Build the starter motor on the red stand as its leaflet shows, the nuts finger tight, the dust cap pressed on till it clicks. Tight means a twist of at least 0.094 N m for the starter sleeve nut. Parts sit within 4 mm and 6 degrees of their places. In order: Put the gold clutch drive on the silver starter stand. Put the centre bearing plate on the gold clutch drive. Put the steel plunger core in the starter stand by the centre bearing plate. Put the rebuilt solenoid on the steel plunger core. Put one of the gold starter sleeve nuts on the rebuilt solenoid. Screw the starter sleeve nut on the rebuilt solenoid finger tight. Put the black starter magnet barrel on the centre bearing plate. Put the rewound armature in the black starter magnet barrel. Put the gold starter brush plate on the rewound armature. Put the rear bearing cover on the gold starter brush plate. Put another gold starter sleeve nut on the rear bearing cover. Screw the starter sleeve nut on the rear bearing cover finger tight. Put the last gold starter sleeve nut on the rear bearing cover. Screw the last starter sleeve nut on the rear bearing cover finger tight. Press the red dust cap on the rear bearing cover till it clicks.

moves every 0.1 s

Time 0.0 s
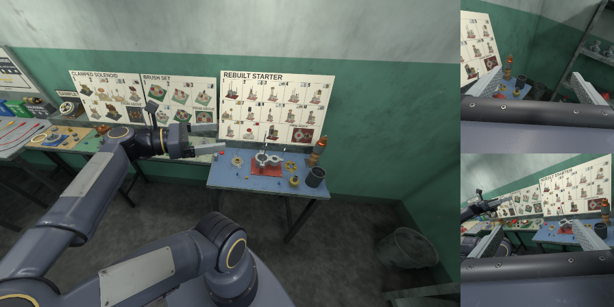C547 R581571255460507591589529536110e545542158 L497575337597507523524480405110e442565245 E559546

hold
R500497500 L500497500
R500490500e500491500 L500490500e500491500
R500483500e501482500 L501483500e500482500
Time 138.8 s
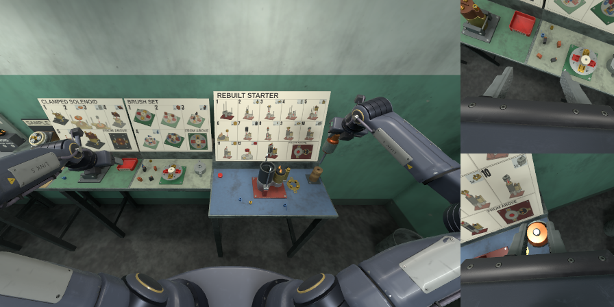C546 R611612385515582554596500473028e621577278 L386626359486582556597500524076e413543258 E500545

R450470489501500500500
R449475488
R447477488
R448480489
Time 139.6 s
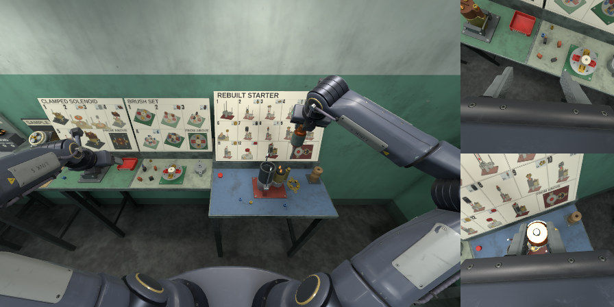C546 R569596377516582555596500473028e607562284 L386626359486582556597500524076e413543258 E500545

R445492488
R453501489
R461509490e487502518
R479513494e495505513
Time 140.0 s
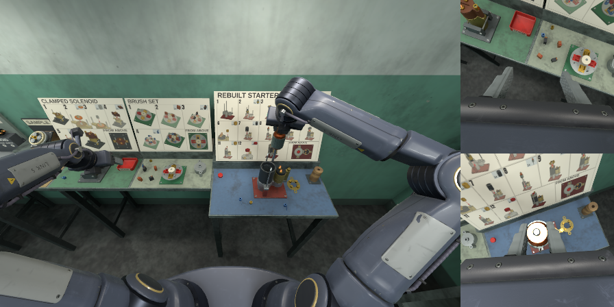C546 R550597373516582555596500473028e600560292 L386626359486582556597500524076e414543258 E500545

R492511497e499504506
R500505498
hold
hold
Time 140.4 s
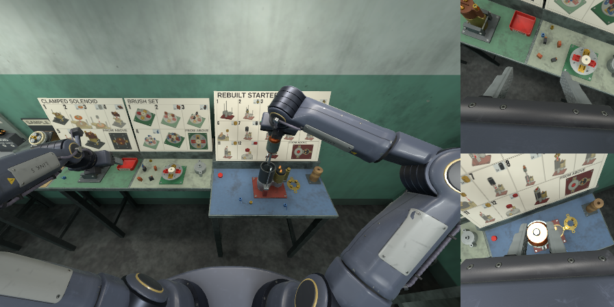C546 R547601373516582555596500473028e599561293 L386626359486582556597500524076e413543258 E500545

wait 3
R501497499
R502497499
hold
hold
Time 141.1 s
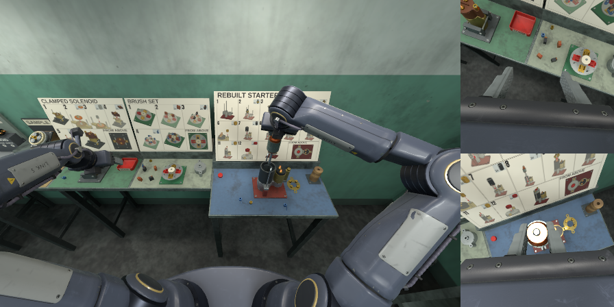C546 R548601373516582555596500473028e600561293 L386626359486582556597500524076e413543258 E500545

hold
R499500498
R499505498
R499515498
R500523498
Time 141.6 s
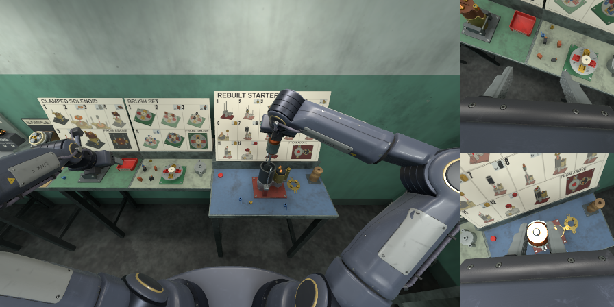C546 R547603373516582555596500473028e600562294 L386626359486582556597500524076e413543258 E500545

R500531498
R500532498
R500529498e505512509
R500524498
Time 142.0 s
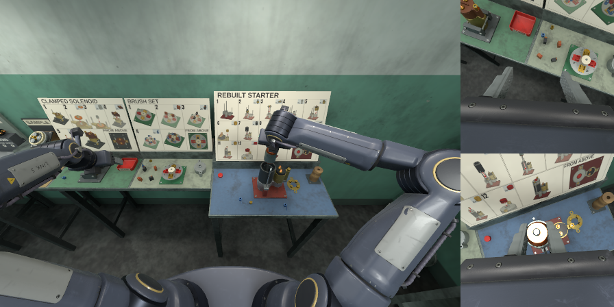C546 R547617373516582555596500473028e602566296 L386626359486582556597500524076e413543258 E500545

R500516498
R499509497
R499507498
R500508498
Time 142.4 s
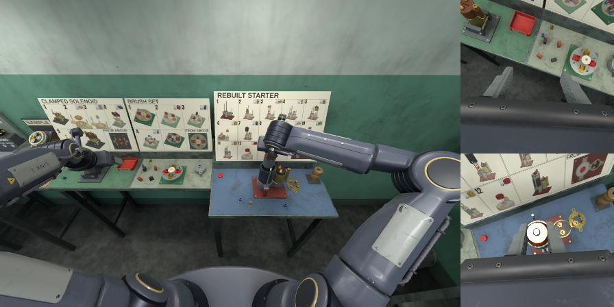C546 R547625373516582555596500473028e603568298 L386626359486582556597500524076e413543258 E500545

R500515499
R500520499
R500525499
R500526498501499501500
